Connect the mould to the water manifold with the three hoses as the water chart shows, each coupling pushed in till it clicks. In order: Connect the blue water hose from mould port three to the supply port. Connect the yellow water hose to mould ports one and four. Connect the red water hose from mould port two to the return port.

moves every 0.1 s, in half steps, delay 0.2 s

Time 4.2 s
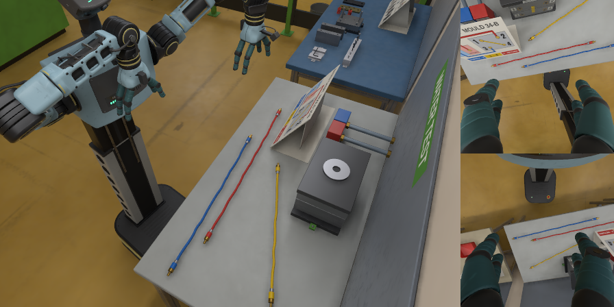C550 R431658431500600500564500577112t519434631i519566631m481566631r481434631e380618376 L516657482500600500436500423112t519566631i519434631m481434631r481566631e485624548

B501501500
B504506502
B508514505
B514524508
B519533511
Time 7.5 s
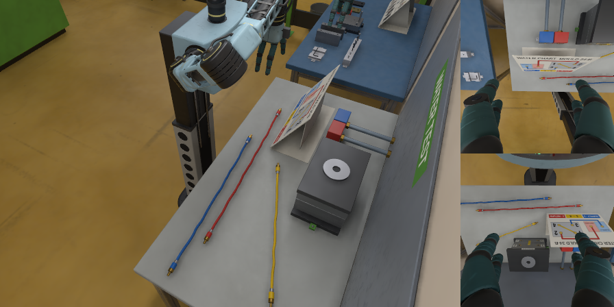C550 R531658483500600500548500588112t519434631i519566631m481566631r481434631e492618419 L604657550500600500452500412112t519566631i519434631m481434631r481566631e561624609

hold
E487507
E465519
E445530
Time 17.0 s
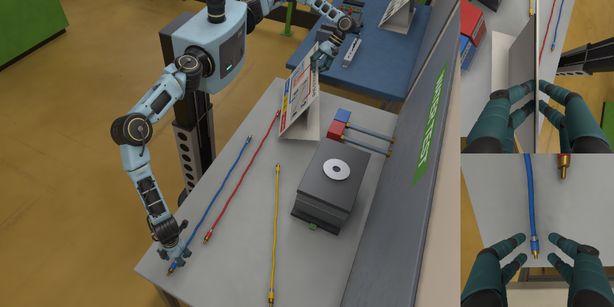C550 R447776360500600500587500451033t519475631i519525631m481525631r481475631e426663406 L592720559452583471413453511000t519505630i519493630m481493630r481505630e561658623

L500500605501456502500e418534545
L505500600501456502500e422536536
L509500595501454502500
L511500590501454502500
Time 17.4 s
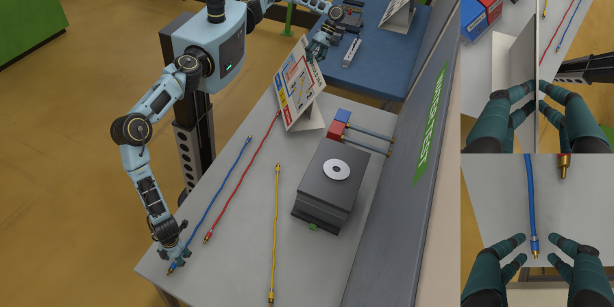C550 R447776360500600500587500451033t519475631i519525631m481525631r481475631e426663406 L592720576460582460413452489000t519505630i519493630m481493630r481505630e546664632

L512500589501454502500
L513500586501454502500
L516498583501456502500
L521498575501456502500
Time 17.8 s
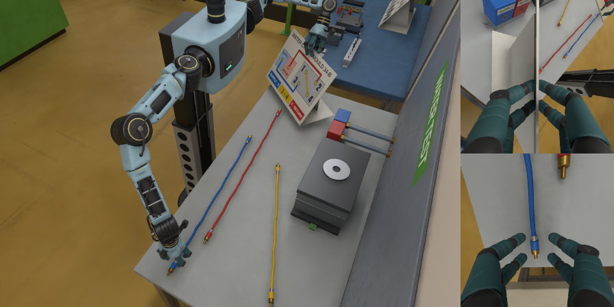C550 R447776360500600500587500451033t519475631i519525631m481525631r481475631e426663406 L594720588470582452418452470000t519505630i519493630m481493630r481505630e538667634

L527498565500454500500e475510505
L535498551500454500500e485512501
L543500533500454500500
L557500508500454500500
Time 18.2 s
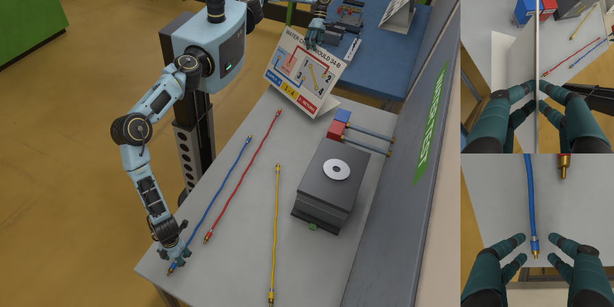C550 R447776361500600500587500451033t519475631i519525631m481525631r481475631e426663406 L598720600483582445429451450000t519505630i519493630m481493630r481505630e532669636

L571498479500456500500
L583498459500458500500
L584500449502460499500
L573506453500466500500
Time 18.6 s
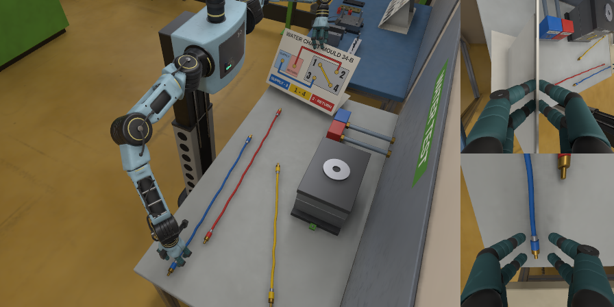C550 R447776361500600500587500451033t519475631i519525631m481525631r481475631e426663406 L610720600498582443446451432000t519505630i519493630m481493630r481505630e535669635

L551516465499476498500
L530526479499486498500
L512536489
L503538496
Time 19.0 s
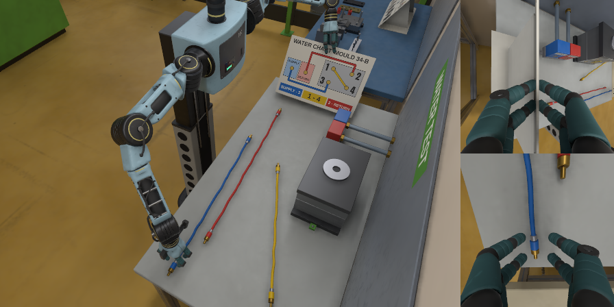C550 R447776360500600500587500451033t519475631i519525631m481525631r481475631e427663406 L620722594507582443457451424000t519505630i519493630m481493630r481505630e540667634

L500538500e507506496
L498528501
Lt500472481m500541463
hold
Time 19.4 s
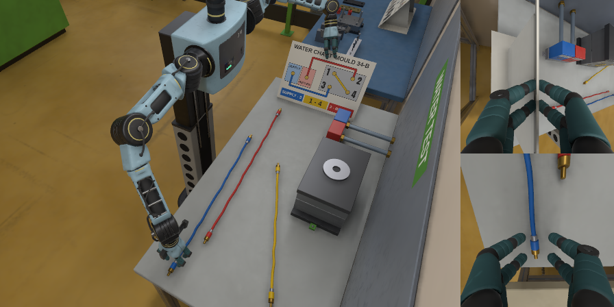C550 R447776360500600500587500451033t519475631i519525631m481525631r481475631e426663406 L621729593508582443458451424000t519505630i519494630m481493630r481505630e543667633

hold
hold
L497504499t500478486i500533475m500534474r500468475
Lt500492496i500513493m500513493r500487493
L497502499t500501500i500499500m500499500r500501500
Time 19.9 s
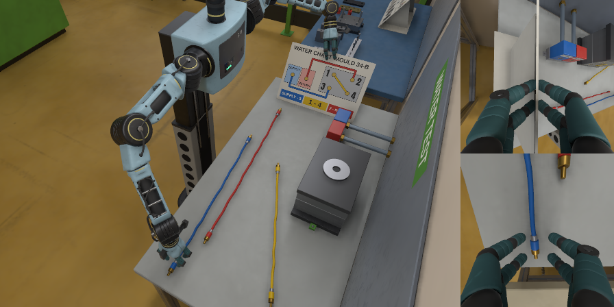C550 R447776360500600500587500451033t519475631i519525631m481525631r481475631e426663406 L621730593508582443458451424000t519505630i519493630m481493630r481505630e543667633

Lt500503500i500497500m500497500r500503500
Lt500505500i500496500m500495500r500505500
Lt500518500i500483500m500483500r500518500
Lt500517501i500481500m500482500
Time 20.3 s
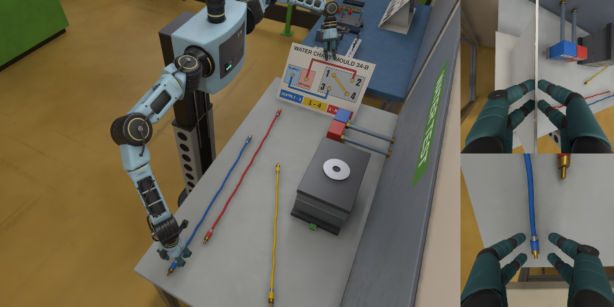C550 R447776360500600500587500451033t519475631i519525631m481525631r481475631e426663406 L621730593508582443458451424003t519509630i519490631m481489630r481509630e543667633

Lt500511501i500488500m500488500r500512500
Li500496500m500496500r500505500
hold
hold
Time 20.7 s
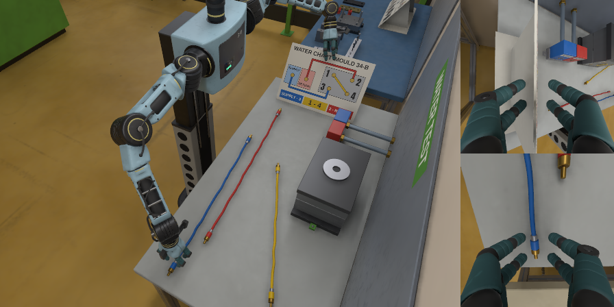C550 R447776360500600500587500451033t519475631i519525631m481525631r481475631e426663406 L621730593508582443458451424034t519525631i519474631m481474631r481524631e543667633

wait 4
L500492504
L503482510
L508464518
L511452524
L511452524
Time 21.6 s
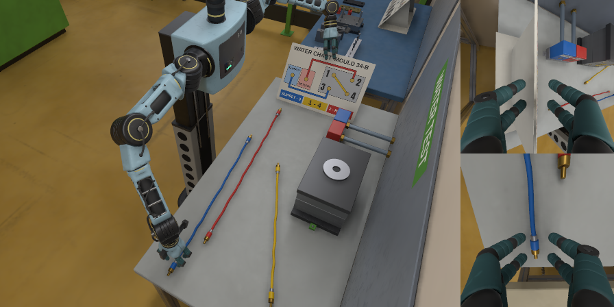C550 R447776360500600500587500451033t519475631i519525631m481525631r481475631e426663406 L622728594508582443458451424034t519525631i519475631m481475631r481524631e543667633

L508462518
L504478511
hold
hold
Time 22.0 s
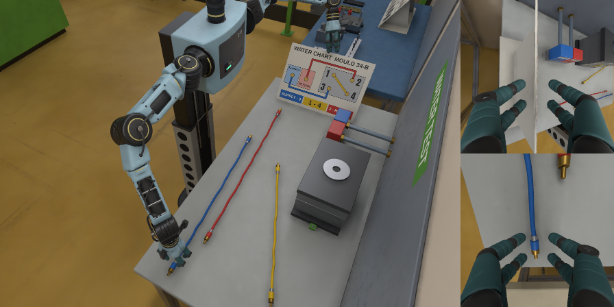C550 R447776360500600500587500451033t519475631i519525631m481525631r481475631e426663406 L623721597508582443458451423034t519525631i519475631m481475631r481524631e543666633

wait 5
L499498498
hold
hold
L498500501
hold
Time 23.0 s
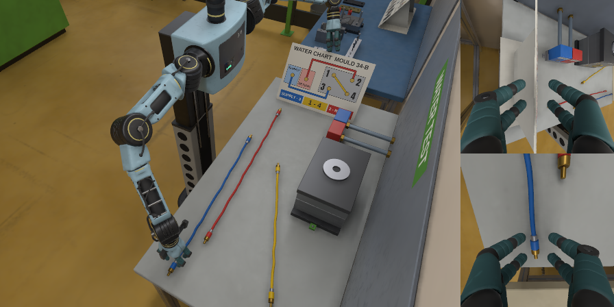C550 R447776360500600500587500451033t519475631i519525631m481525631r481475631e426663406 L624721597508582443458451423034t519525631i519475631m481475631r481524631e543666632

L496498502
L497486499502502499500
L495472496504506498500
L489450488506516494500
L478438476508524493500
L454458454511534492500
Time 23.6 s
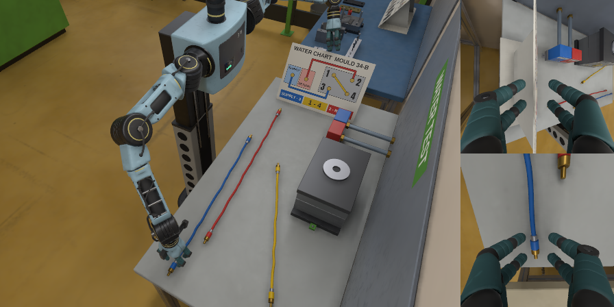C550 R447776360500600500587500451033t519475631i519525631m481525631r481475631e426663406 L623718597508583444456453424034t519525631i519475631m481475631r481524631e543666633

L433492432513540491500
L416528418513542491500e466518509
L410550415513540491500
L407560414511540492500
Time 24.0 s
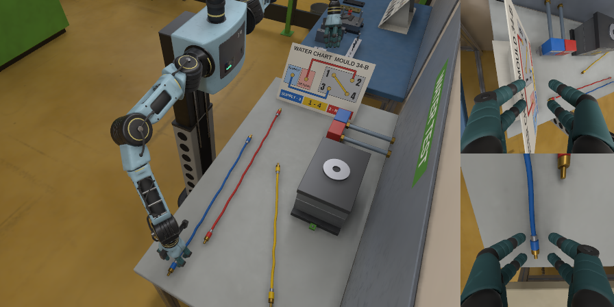C550 R447776360500600500587500451033t519475631i519525631m481525631r481475631e426663406 L616713589502586449440460430034t519525631i519475631m481475631r481524631e539667634

L406564412511540492500
L404566413511540492500
L404566413511538492500e496498502
L405566415511538492500e510500497
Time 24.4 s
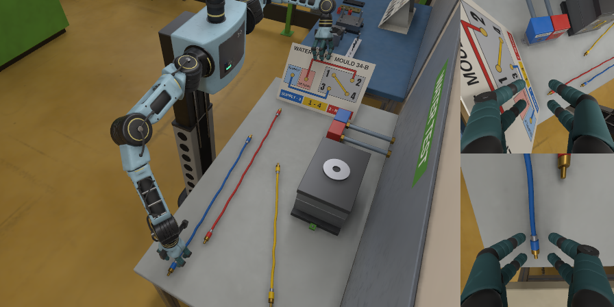C550 R447776360500600500587500451033t519475631i519525631m481525631r481475631e427663406 L601723575496590456424469443034t519525631i519475631m481475631r481525631e536668635

L405566415510538490500e527486492
L405566415510538490500e545476487
L404566416511538492500e566466480
L405566415511538492500
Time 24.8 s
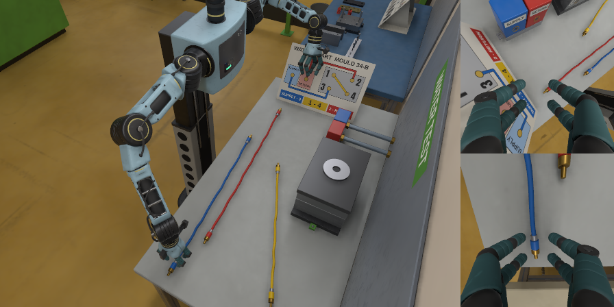C550 R447776360500600500587500451033t519475631i519525631m481525631r481475631e427663406 L587733561493593464412478458034t519525631i519475631m481475631r481525631e539666634

L404566416511540492500
L403566414511538492500
L401564415510538490500t500501500
L398562419510538490500
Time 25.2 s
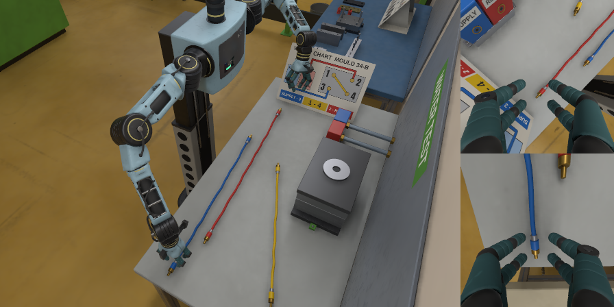C550 R447776360500600500587500451033t519475631i519525631m481525631r481475631e426663406 L573743549492596472405484475034t519524631i519475631m481475631r481525631e550663630

L397560420510538490500
L394560423511538492500
L392560424511538492500
L391558425511538492500
